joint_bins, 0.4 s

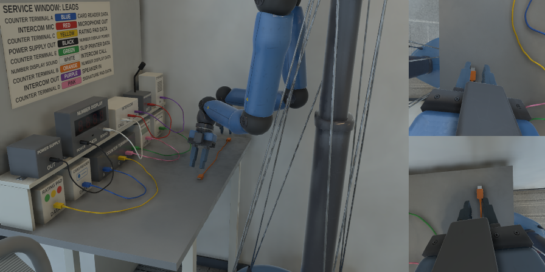R joints 21 -17 106 -28 -77 69, 321 -415 64, 4 -50 -86, -100 -6 0, 29. L joints -50 4 87 -21 -107 126, 344 25 64, 8 44 -89, 99 -17 1, 29. Torso joints 793. Base. Camera -14 1393 655, 22 -92 -32, -97 -24 1

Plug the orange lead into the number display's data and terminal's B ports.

142 133 117 127 133 132 78 122 137 110 137 130 153 78 128 128 128 128
